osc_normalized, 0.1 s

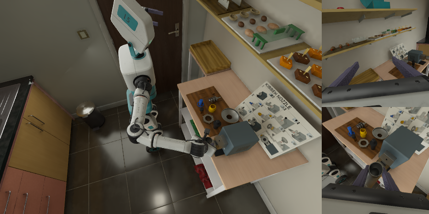R 349 -603 176, 47 34 -82, 60 -80 1, 48. L 280 268 523, 87 -47 -17, -48 -87 -6, 128. Base. Camera 81 -898 1075, 5 57 -82, 97 -22 -10

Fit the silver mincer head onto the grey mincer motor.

[0.032, 0.000, 0.000, 0.000, 0.000, 0.000, 0.41, 0.000, 0.000, 0.000, 0.000, 0.000, 0.000, -1.00, 0.000, 0.000, 0.000]
